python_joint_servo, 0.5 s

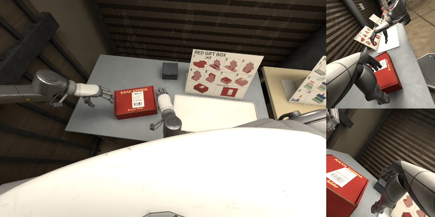R joints 0 25 -64 113 -57 -70 82, 450 -78 174, 53 -2 -85, 85 -3 53, 89, tips 10 -2 134, 25 104 135, 6 104 135, -12 104 132. L joints 70 70 -113 103 -33 24 88, 484 228 216, -5 -3 -100, -10 99 -3, 84, tips 10 -1 134, 25 -101 135, 7 -101 135, -12 -102 131. Torso joints 930. Base. Head -14 65. Camera 111 -12 806, 41 -10 -91, -24 -97 0
right.servo_j([0.002, 0.442, -1.110, 1.973, -0.990, -1.215, 1.431])
right.gripper.move(0.089)
right.move_thumb(0.010, -0.002, 0.134)
right.move_index(0.025, 0.104, 0.135)
right.move_middle(0.006, 0.104, 0.135)
right.move_ring(-0.012, 0.104, 0.132)
left.servo_j([1.229, 1.229, -1.970, 1.789, -0.569, 0.425, 1.529])
left.gripper.move(0.084)
left.move_thumb(0.010, -0.001, 0.134)
left.move_index(0.025, -0.101, 0.135)
left.move_middle(0.007, -0.101, 0.135)
left.move_ring(-0.012, -0.102, 0.131)
torso.move(0.930)
base.move(0.000, 0.000, 0.000)
head.move(-0.243, 1.136)

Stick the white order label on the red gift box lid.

right.move_thumb(0.010, -0.002, 0.133)
left.servo_j([1.234, 1.226, -1.976, 1.788, -0.571, 0.425, 1.536])
